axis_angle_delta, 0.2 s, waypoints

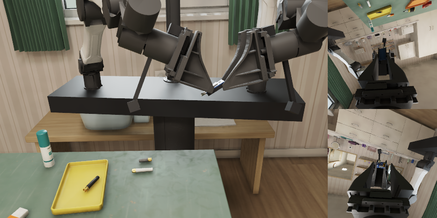R 458 129 212, -15 91 -40, -95 -24 -19, 46. L 450 172 214, 25 -94 -22, 96 22 17, 24. Camera 1003 135 410, -90 -16 -41, -16 99 -4

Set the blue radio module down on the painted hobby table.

right position: 0.2 0.1 -0.4; rotation: -0.54 0.20 -0.82 0.6; gripper: 4.3
left position: 0.0 0.0 0.0; rotation: -0.09 0.99 0.14 0.1; gripper: 2.3
